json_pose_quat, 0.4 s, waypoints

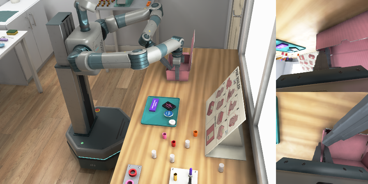R 664 -56 29, 2 0 -100, -1 100 0, 9. L 615 -47 94, 71 -44 -55, 48 87 -9, 0. Base. Camera 787 -1622 1104, -20 77 -60, 98 19 -8
{"right": {"position": [0.664, -0.056, 0.029], "rotation": [0.009, -0.006, 1.000, 0.000], "gripper": 0.009}, "left": {"position": [0.615, -0.047, 0.094], "rotation": [0.449, 0.198, 0.857, -0.156], "gripper": 0.000}, "base": [0.000, 0.000, 0.000]}

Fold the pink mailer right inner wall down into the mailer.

{"right": {"position": [0.664, -0.056, 0.027], "rotation": [0.005, -0.003, 1.000, 0.000], "gripper": 0.000}, "left": {"position": [0.605, 0.002, 0.131], "rotation": [0.426, 0.196, 0.870, -0.150]}}
